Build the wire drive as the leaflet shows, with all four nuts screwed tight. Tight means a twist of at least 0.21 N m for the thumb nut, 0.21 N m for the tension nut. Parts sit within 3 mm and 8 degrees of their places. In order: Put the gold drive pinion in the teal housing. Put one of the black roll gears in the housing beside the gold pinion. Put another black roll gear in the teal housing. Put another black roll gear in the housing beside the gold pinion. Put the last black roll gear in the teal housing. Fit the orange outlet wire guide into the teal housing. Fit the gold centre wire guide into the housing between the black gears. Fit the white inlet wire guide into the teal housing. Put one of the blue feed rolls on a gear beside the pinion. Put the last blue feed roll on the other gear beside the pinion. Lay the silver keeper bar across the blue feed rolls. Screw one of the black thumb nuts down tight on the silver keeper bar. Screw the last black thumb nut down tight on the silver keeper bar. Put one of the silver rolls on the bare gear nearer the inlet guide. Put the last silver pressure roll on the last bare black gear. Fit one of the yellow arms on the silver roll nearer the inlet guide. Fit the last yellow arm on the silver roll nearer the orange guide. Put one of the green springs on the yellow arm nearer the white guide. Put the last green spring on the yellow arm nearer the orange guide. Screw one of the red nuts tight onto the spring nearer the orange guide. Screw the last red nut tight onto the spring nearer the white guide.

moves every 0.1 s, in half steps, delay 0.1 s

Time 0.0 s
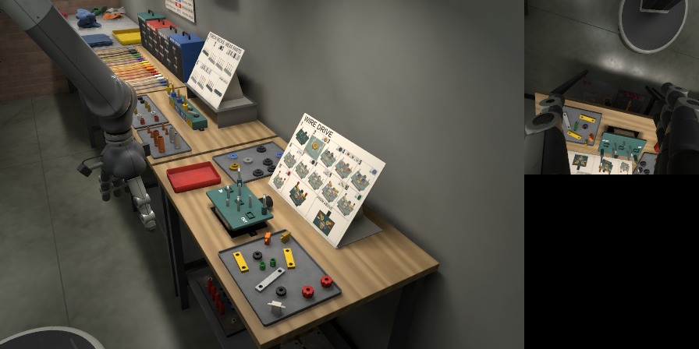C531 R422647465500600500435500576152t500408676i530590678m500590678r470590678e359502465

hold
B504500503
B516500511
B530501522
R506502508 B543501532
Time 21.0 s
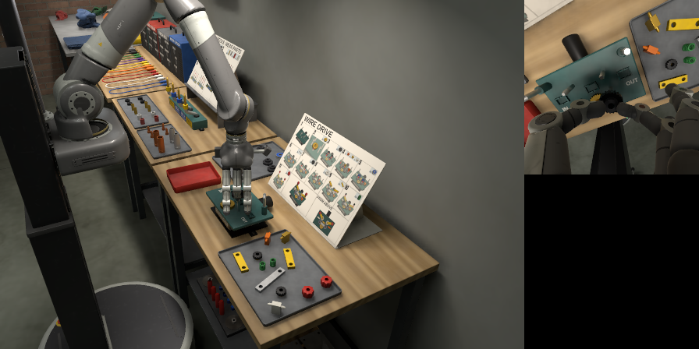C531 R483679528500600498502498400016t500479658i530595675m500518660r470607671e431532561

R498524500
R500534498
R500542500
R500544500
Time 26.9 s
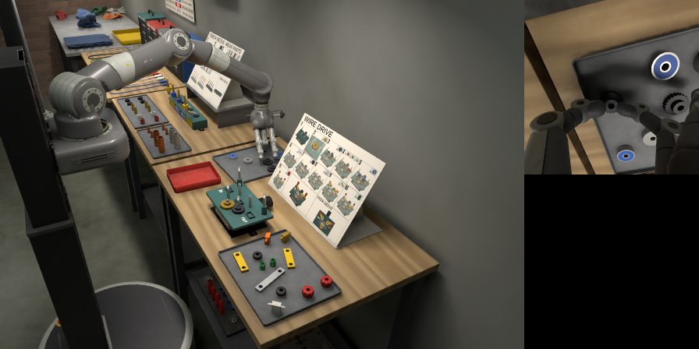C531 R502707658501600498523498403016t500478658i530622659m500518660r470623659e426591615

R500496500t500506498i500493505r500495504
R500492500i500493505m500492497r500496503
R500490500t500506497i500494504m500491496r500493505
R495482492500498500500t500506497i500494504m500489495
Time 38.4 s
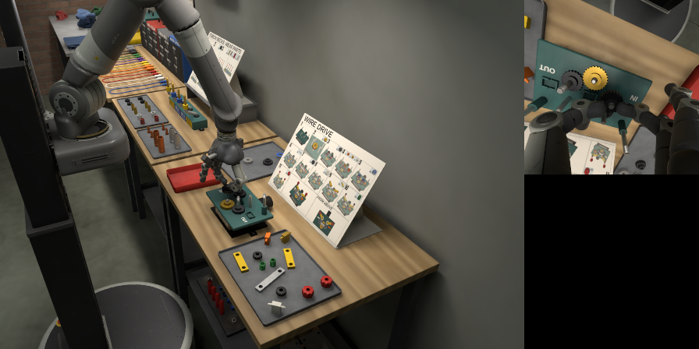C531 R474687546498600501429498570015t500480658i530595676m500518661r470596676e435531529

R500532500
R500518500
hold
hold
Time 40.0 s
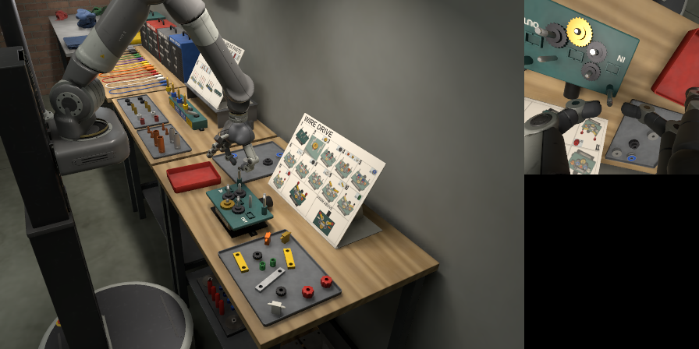C531 R485678572499600501429498570029t500473658i530622659m500525660r470620661e435530541

R545522611i500502498r500503497
R545526609r500503497
R545528609500502498500r500506495
R545530609
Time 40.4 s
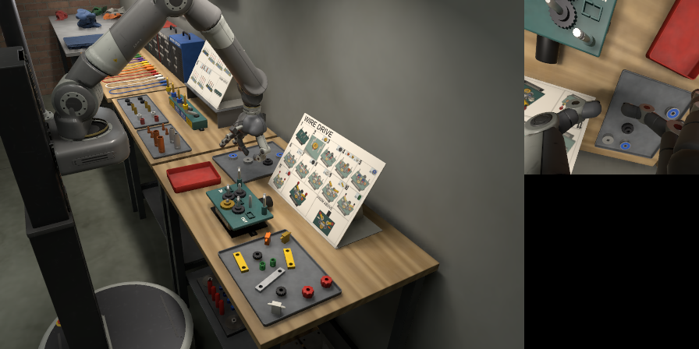C531 R495684596498600500429498571029t500473658i530625657m500525660r470618663e444542555

R545532609
R543534607r500503497
R542540601
R538546591r500501499
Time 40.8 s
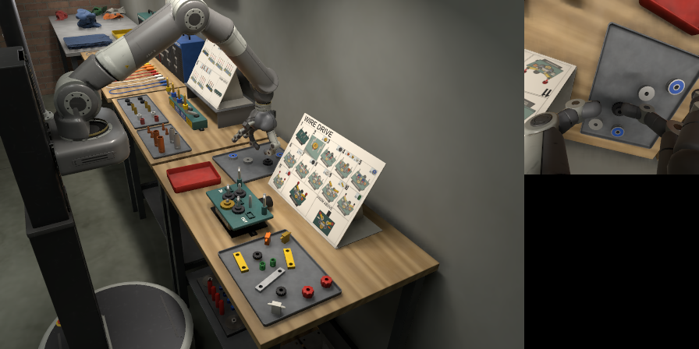C531 R504691620498600500429499571029t500473658i530625657m500525660r470622659e450558570

R528546564r500503497
R517538539
R509520517
R504506502
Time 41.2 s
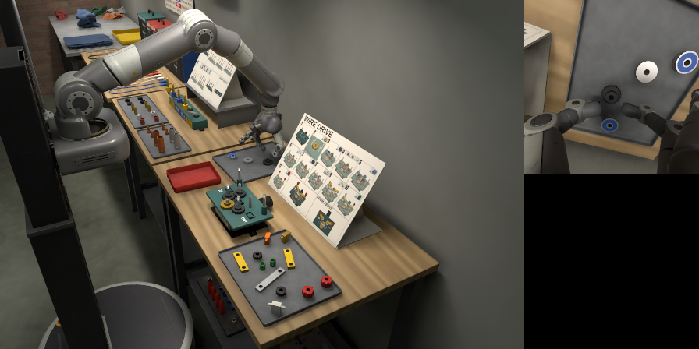C531 R508699630498600500429499571029t500473658i530625657m500525660r470622659e453569577

hold
hold
hold
R500500500
R500510500
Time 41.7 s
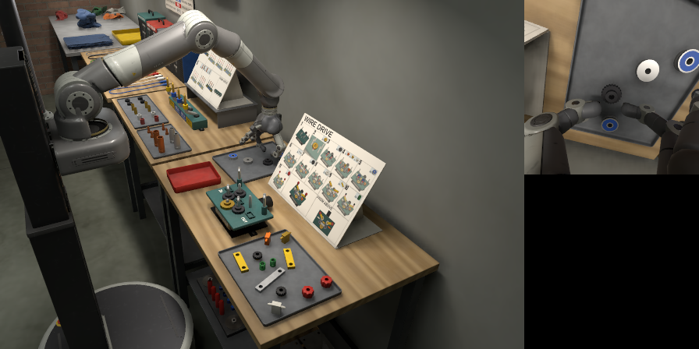C531 R509699630499600501429499571029t500473658i530625657m500525660r470622659e453569576

R500526500
R500536500500502500500
R500536500
R498524500
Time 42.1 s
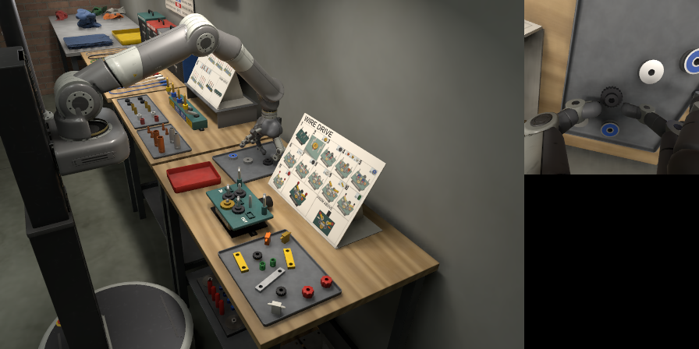C531 R509705630499600500430499571029t500473658i530625657m500525660r470622659e454574578

R498510500
hold
hold
Rt500509500m500492500r500503497
Rt500501500m500499500
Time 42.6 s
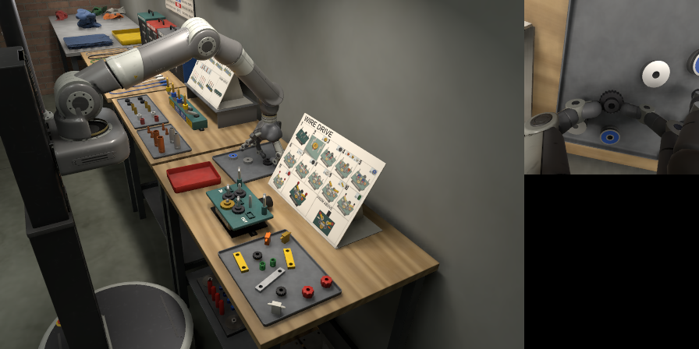C531 R508707630499600501430499571029t500473658i530625657m500525660r470622659e454574578

Rt500504498i500497503m500494498r500501499
Rt500505500i500501500m500495500r500503497
Rt500509500m500496501
Rt500503500i500501499m500500501
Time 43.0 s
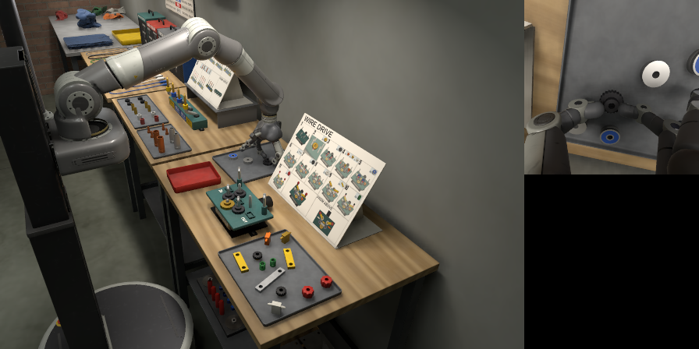C531 R508707630499600501430499571016t500479658i530624657m500518659r470621660e454574578

Rt500499499m500497499
Rt500502497i500497502m500490495r500501499
Rt500506495i500494505m500485492r500497503
Rt500508495i500491507m500485492r500493505
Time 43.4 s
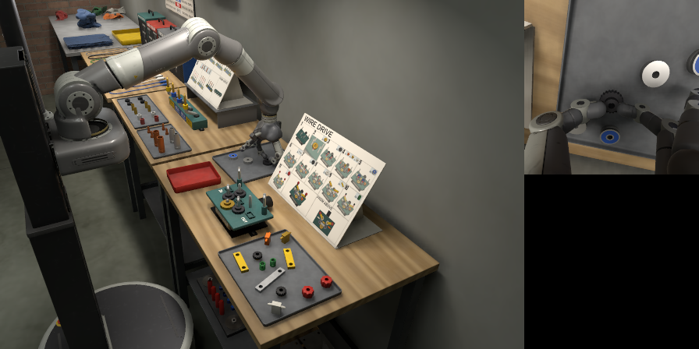C531 R508707630499600501430499571015t500479658i530620661m500517660r470620661e454574578

Rt500510495i500493505m500484492r500492506
R500496500i500495503r500492506
R500494500i500499501r500492505
R500492500i500501499r500494504
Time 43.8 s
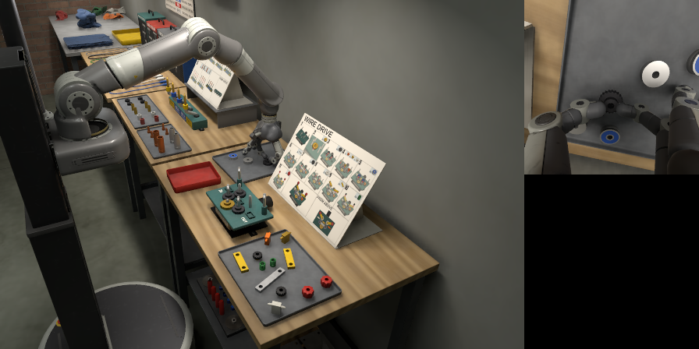C531 R508707630499600501430499571015t500479658i530606671m500517660r470611668e454574578

R498480494
R497458484500504500500r500495503
R496436466500510500500r500496502
R492420441500518500500
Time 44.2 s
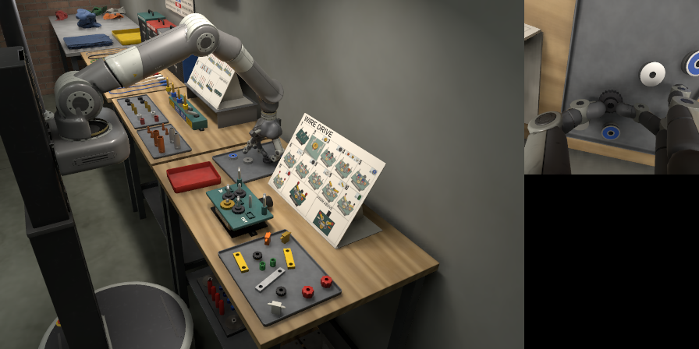C531 R508701628499600501432499573015t500479658i530603673m500517660r470604672e453566574

R488424415500524500500i500505497r500498501
R483446393500530502500r500497502
R480468382500534502500
R480478378500534502500
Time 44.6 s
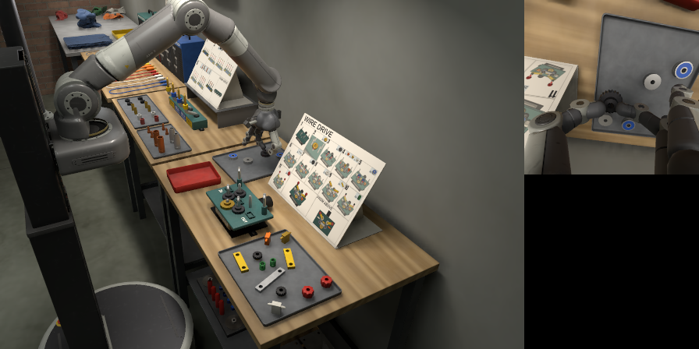C531 R505687608500600501447499585015t500479658i530606671m500517660r470601674e447548561

R480482376500534502500r500500499
R480484376500536502500
R482486377498536502500r500500499
R482486377498536502500r500496502
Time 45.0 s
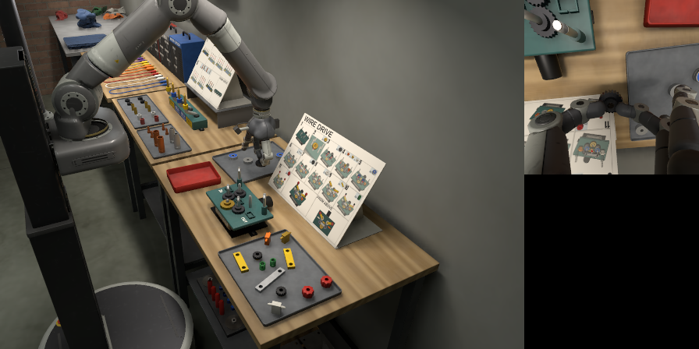C531 R500683581500600502472498596015t500479658i530608671m500517660r470600674e442538548

R480484378500534500500
R478484378500534500500
R480484380498534502500
R481486385498534502500
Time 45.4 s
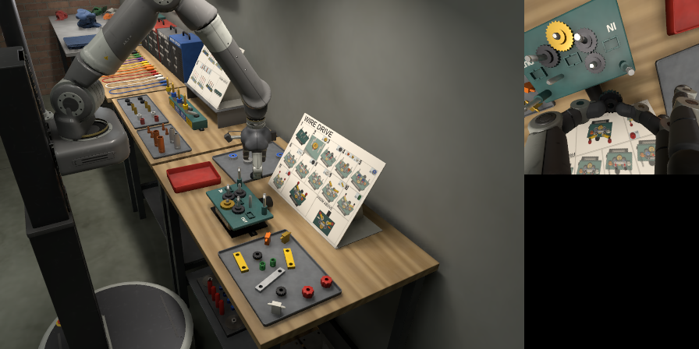C531 R496680554501600502499498600015t500479658i530608671m500517660r470596676e437532536

R485492399500530502500
R487502425500522502500
R493506455498512500500
R497504484
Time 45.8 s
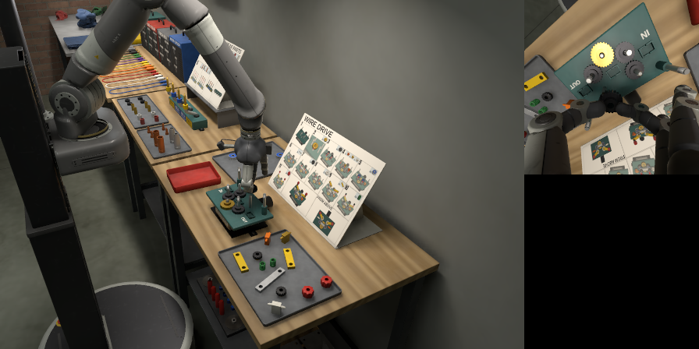C531 R493679534500600502518498598015t500479658i530608671m500517660r470596676e434530529

hold
hold
hold
R502504502
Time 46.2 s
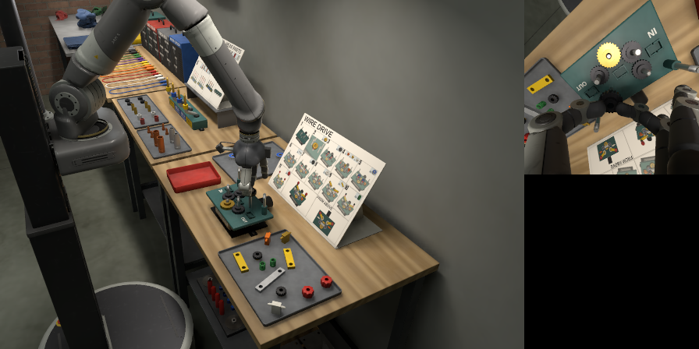C531 R493679533500600501519499598015t500479658i530608671m500517660r470596676e434530529

R502510502
R500512502
R500516500e510508507
R498530500
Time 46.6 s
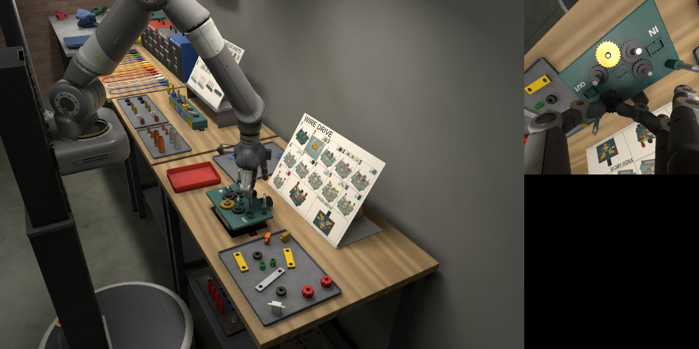C531 R493682534500600501519499598015t500479658i530608671m500517660r470596676e436532530

R500544500
R500550498
R500544500
R500526500
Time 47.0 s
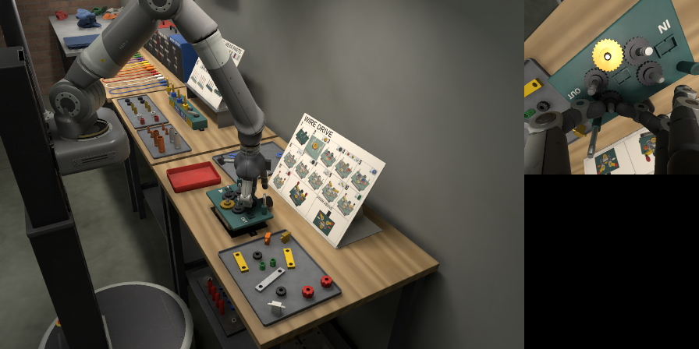C531 R493692534500600501519499598015t500479658i530608671m500517660r470596676e443538530

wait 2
Rt500507496m500488493r500499500
R500498500t500503499m500496498
Rt500499500m500501500r500501500
R500494500t500498500m500502500r500501500
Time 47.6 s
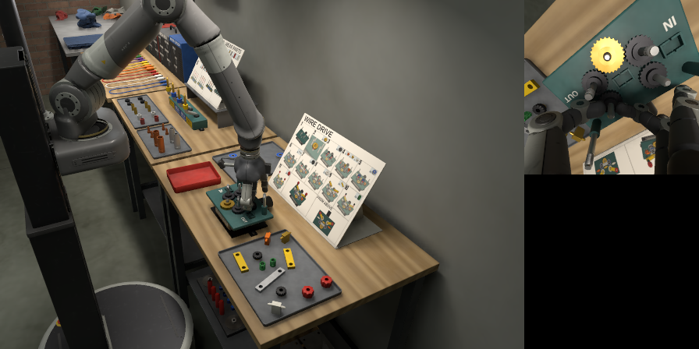C531 R493693534500600501519499598015t500479658i530608671m500517660r470594676e443539530

R500476500t500496500m500504500
R500458498500506500500i500505497m500505500r500508496
R507440484500528500500t500498500i500511492r500516491
R514432469500550500500m500502500r500517490
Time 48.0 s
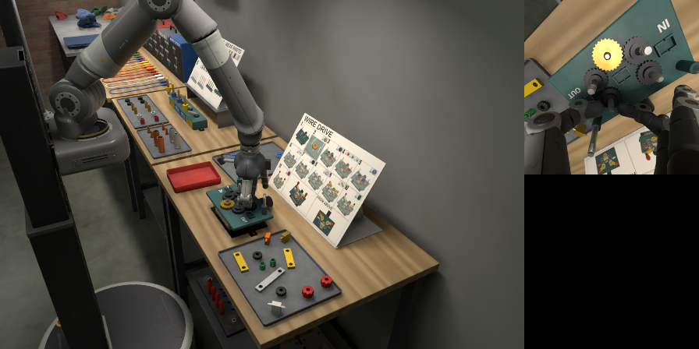C531 R493687533501600501524499597022t500476658i530609670m500521660r470600674e438533530

R521442457500568502500i500507495r500515490
R525458452500580502500t500501500i500505495r500512491
R527478450500586500500i500506495r500510491
R527494448500586500500i500507494r500507494
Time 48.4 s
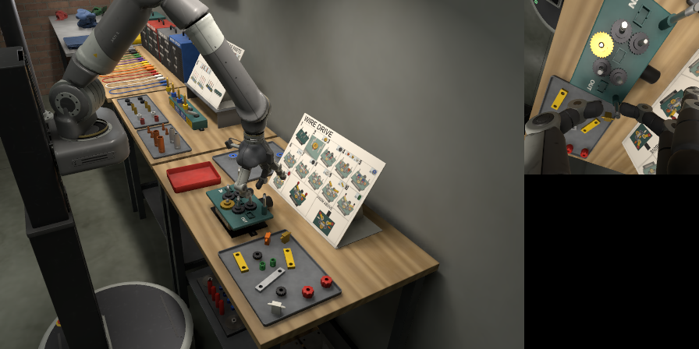C531 R498675523501600501571499571023t500476658i530618662m500522660r470619662e435530532

R523524449500584500500r500505496
R525552450500584500500
R525572450500582500500
R523578453500576500500
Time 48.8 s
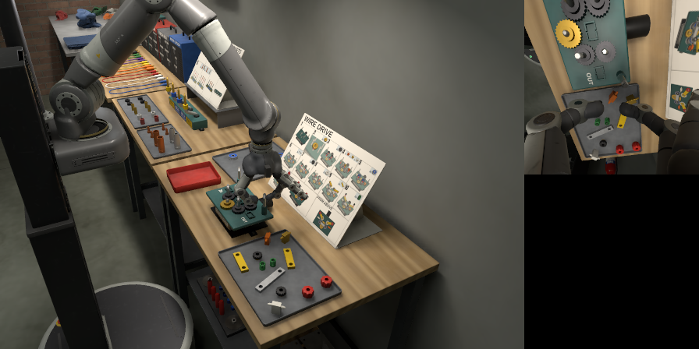C531 R504682512501600501599499512023t500476658i530625657m500522660r470625657e444540532

R516568465498556500500
R509550479498534498500
R503528490500516498500
R500508496500504498500
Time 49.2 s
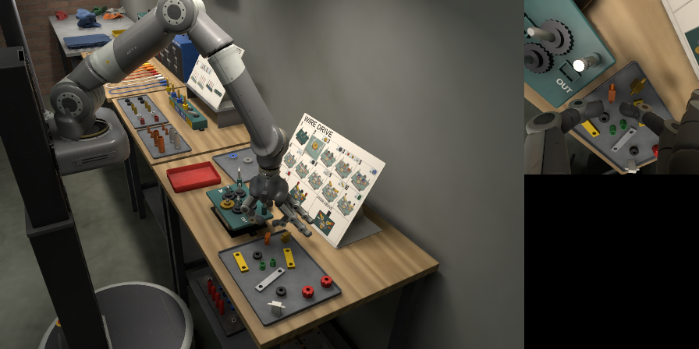C531 R507696505500600500597500474023t500476658i530625657m500522660r470624658e452549532

R500500500
hold
hold
hold
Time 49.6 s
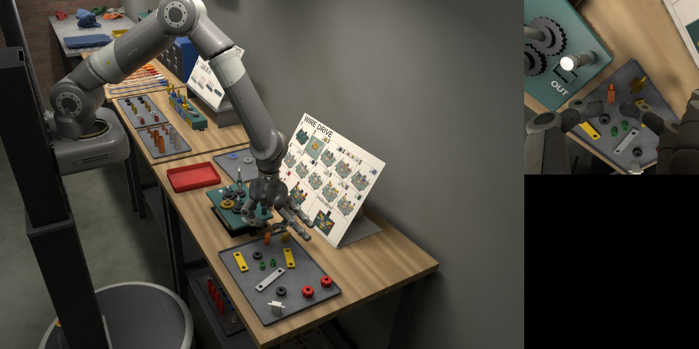C531 R507696505501600500597499474023t500476658i530625657m500522660r470624658e452549532

R500516502t500501499m500497499
R500532504t500503498i500497502m500494497r500498502
R500538502t500501499i500499500m500498499r500501499
R500532500t500503499i500499501m500497499r500499501
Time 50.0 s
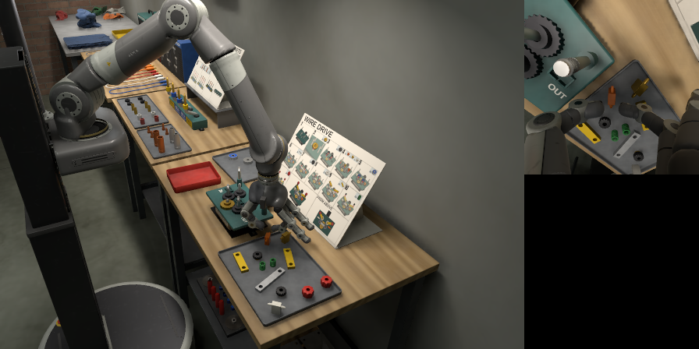C531 R507700506501600500597499474018t500477657i530622660m500518659r470623658e454552531

R498518500t500500501i500503497m500502502r500502498
Rm500502501
R500500500i500505496m500502501
hold
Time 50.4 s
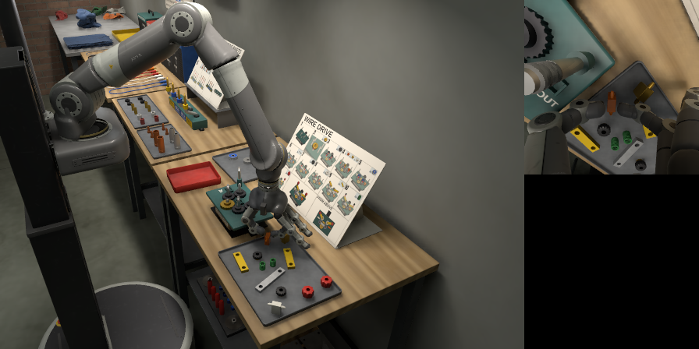C531 R507704506501600500597499474018t500478658i530619662m500520660r470623659e455554531

Rt500504500m500496500
Rt500505500m500495500
Rt500505500m500495500
Rt500504500m500495500
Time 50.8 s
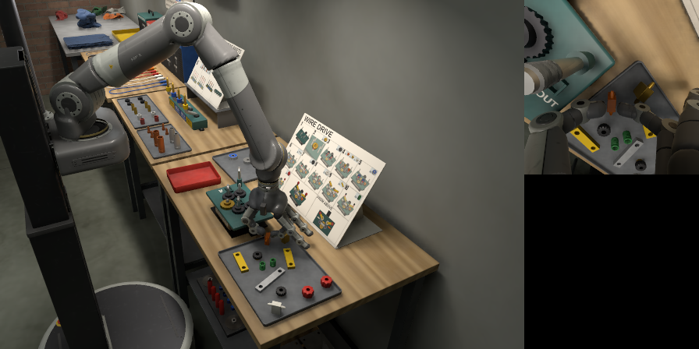C531 R507704506501600500597499474012t500481658i530623659m500516660r470623659e455554531

Rt500503500m500495500
Rt500503500m500495500
Rt500500499m500498499r500502498
Rt500503497i500499501m500493495r500499501
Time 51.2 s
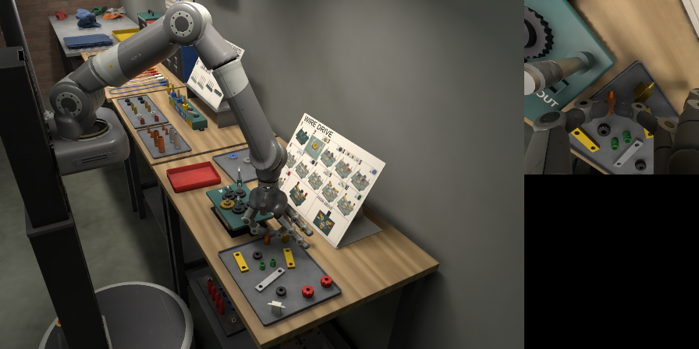C531 R507704506501600500597499474006t500483659i530623659m500513661r470623659e455554531

Rt500506495i500495504m500489492r500495504
Rt500508495i500492507m500488492r500492506
Rt500509495i500491507m500487493r500491507
R500498500i500492506r500492506
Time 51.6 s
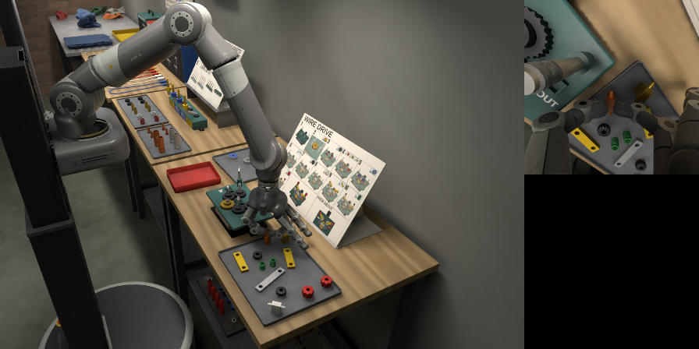C531 R507704506501600500597499474006t500483658i530617664m500512659r470616664e455554531

R500496500i500492505r500492505
R500492500i500494504r500493505
R500490500i500494504r500494504
R500488500i500493504r500495503
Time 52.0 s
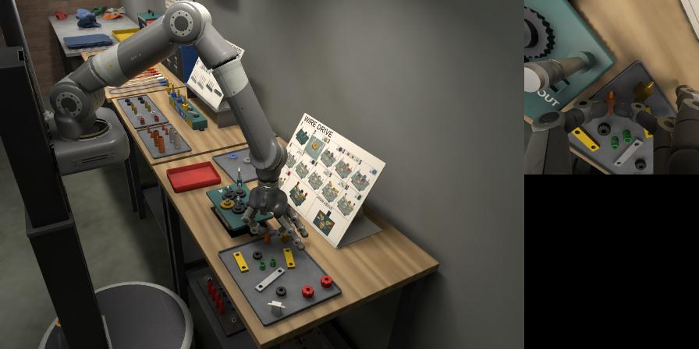C531 R507703506501600500597499474006t500483658i530608670m500512660r470608670e454553531

R500488500i500496502r500499500
Ri500498501r500500499
R500498500i500497501r500498501
Rr500495503
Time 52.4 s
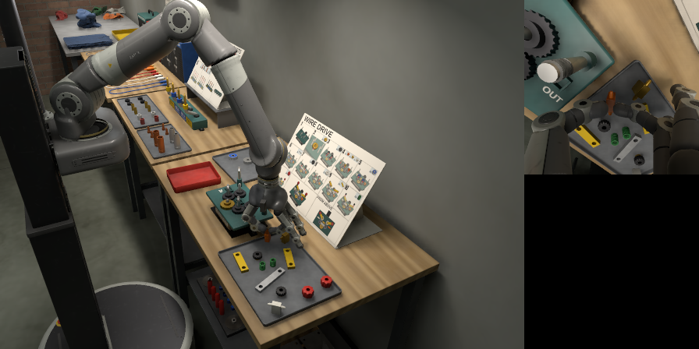C531 R507701506501600500597499474006t500483658i530603673m500512660r470604672e454552531

Ri500496502r500494503
R502498498i500496502r500497502
R507484486500498500500
R516474471500492500500i500497501r500498500
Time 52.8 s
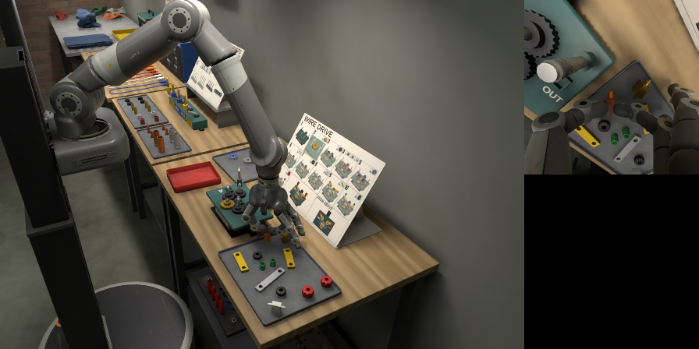C531 R507700505501600500597499474006t500483658i530598675m500512660r470599675e453552531

R529478452500486500500r500500499
R540492438500482500500i500498500m500488494r500500499
R550500435500480500500r500497501
R556500442500480500500
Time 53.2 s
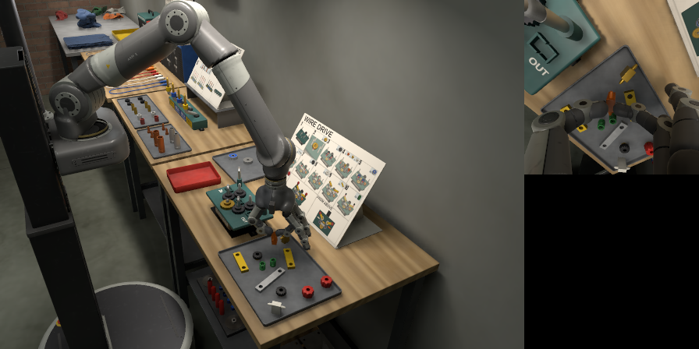C531 R514697494501600500599499485006t500483658i530594676m500512660r470598675e455556523

R561500450500480500500
R567502454500478498500
R571502463500478498500
R574500473500478498500
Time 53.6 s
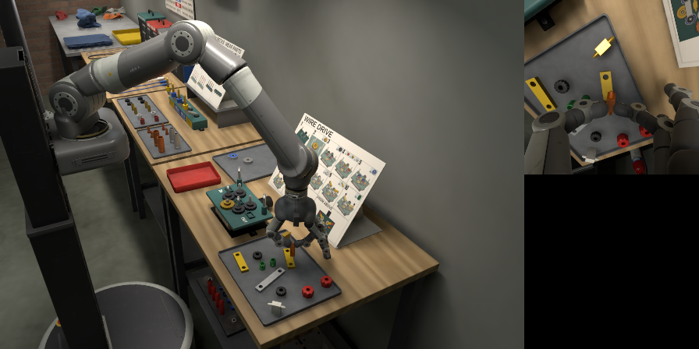C531 R529697483501600500600499502006t500483658i530594676m500513660r470595676e460567515

R579500483500478498500
R581504489498478498500
R571512495498482500500
R562518500500486498500
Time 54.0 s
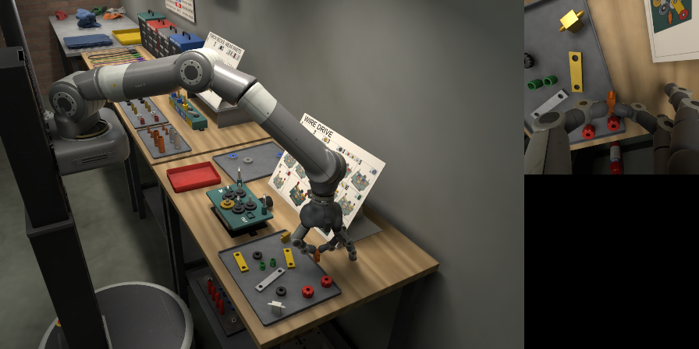C531 R546698479500600500598500519006t500483658i530594676m500513660r470595676e465586512

R548526501500490498500
R530532502500494498500
R516530503
R506516500
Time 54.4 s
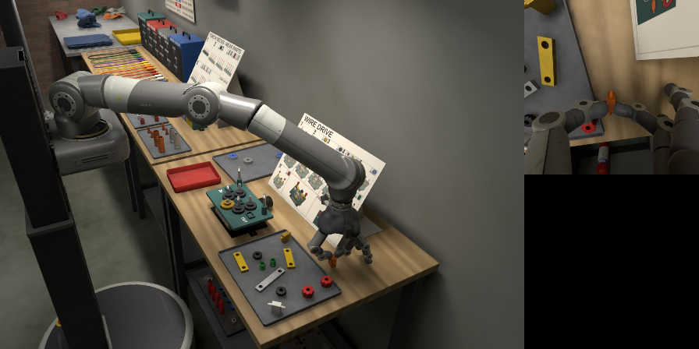C531 R554704480500600501597500525006t500483658i530594676m500513660r470595676e466603510

hold
hold
hold
R500500500500498500500t500505497m500493496
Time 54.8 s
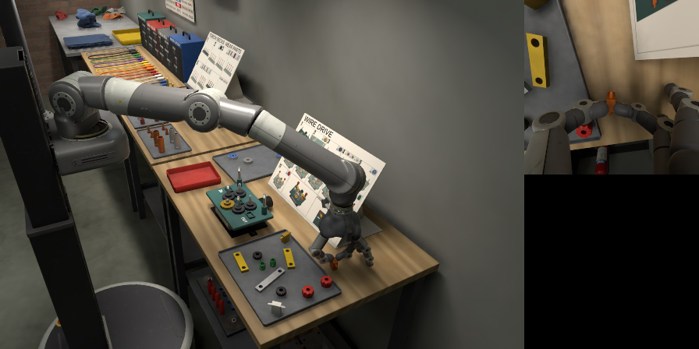C531 R555705480501600501597499525006t500483658i530594676m500513660r470595676e466603510

Rt500501500m500499500
Rt500499500m500501500
Rt500497500m500503500
Rt500495500m500505500
Rt500494500i500509496m500507500r500509496
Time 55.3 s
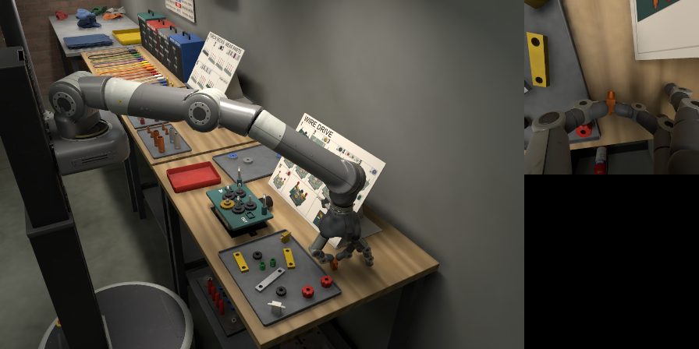C531 R555705480501600501597499526008t500482658i530594676m500514661r470595676e466603510

Rt500496500i500519490r500517491
Rt500498500r500517490
Ri500516489r500516489
Ri500513490r500514490
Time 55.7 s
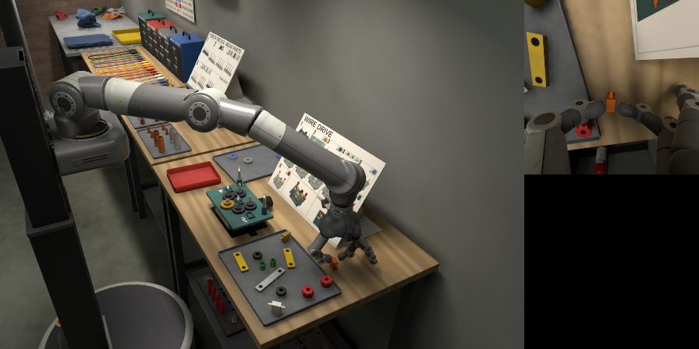C531 R555705480501600501597499526020t500477658i530611667m500520661r470611668e466603510

R500498500i500511492r500510492
R500494500r500507495
R500488500t500501500i500503498
R500482500
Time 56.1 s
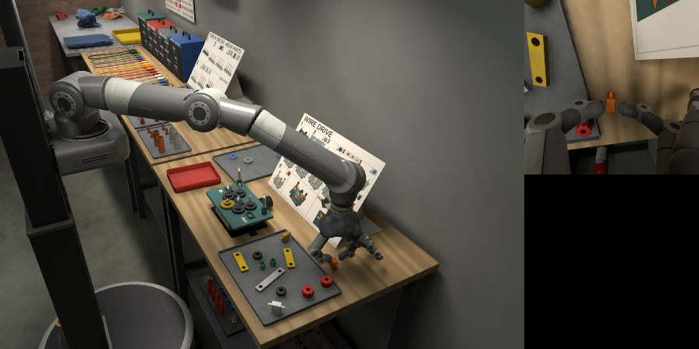C531 R555704480501600501597499526020t500477658i530624658m500520661r470623658e466602510

R500474500r500501499
R500462502
R500462502
R500478500
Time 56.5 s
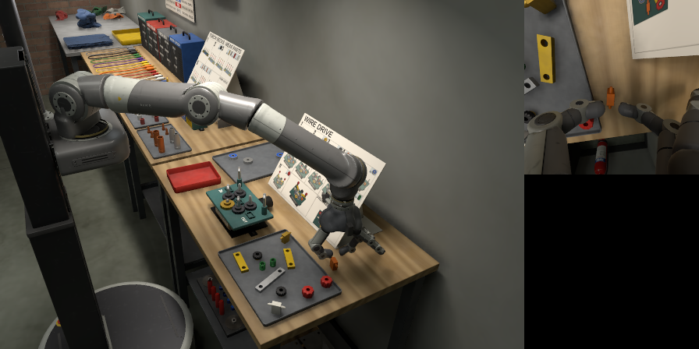C531 R555697480501600501597499526019t500478658i530624657m500520661r470625657e466596511

R498496500
hold
hold
R498492504484500495500
